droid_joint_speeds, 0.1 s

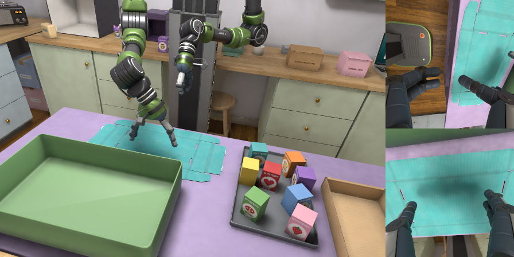R joints -20 23 64 39 -76 104, 575 27 67, -1 0 -100, -1 -100 0, 126, tips 0 -74 146, 12 73 147, -12 73 147. L joints -41 -23 126 -32 -67 -136, 358 68 143, 14 0 -99, 99 -1 14, 29, tips 0 24 130, 12 -23 130, -12 -23 130. Torso joints 729. Base. Camera 1205 279 577, -81 -15 -57, -23 97 6

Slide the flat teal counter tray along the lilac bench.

[0.00, -0.01, 0.02, 0.00, -0.01, 0.00, 0.00, 0.000, 0.000, 0.000, 0.000, 0.000, 0.000, 0.000, 0.000, 0.000, 0.00, 0.00, 0.01, 0.00, -0.01, 0.00, 0.77, 0.000, 0.000, 0.000, 0.000, 0.000, 0.000, 0.000, 0.000, 0.000, -0.004, 0.000, 0.000, 0.00]
